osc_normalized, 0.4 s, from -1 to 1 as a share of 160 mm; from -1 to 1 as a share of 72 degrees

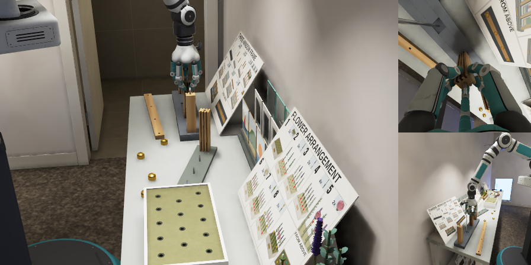R 614 38 155, 0 -4 -100, -37 -93 3, 28, tips 0 -19 147, 22 -6 150, 12 20 148, -12 21 148, -22 -5 149. Base. Camera -77 -1439 784, 40 80 -45, 89 -45 -2

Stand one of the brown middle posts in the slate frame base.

[-0.001, 0.001, -0.009, -0.001, 0.000, -0.007, 0.64, 0.000, -0.054, 0.016, 0.044, -0.007, 0.015, 0.018, 0.058, 0.022, -0.010, 0.043, 0.011, -0.048, -0.004, 0.014, 0.000, 0.000, 0.000]
